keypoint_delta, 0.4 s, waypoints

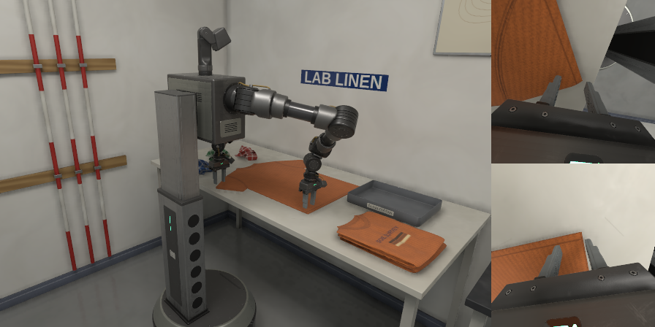R 303 692 1445, -1 100 0, -73 0 -68, 45. L -139 692 1733, 0 100 0, -74 0 -68, 45. Base. Camera 736, 0 32 95, 100 -1 0

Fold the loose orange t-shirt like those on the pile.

R505531504501500502501501501 L502532505502500502502498502
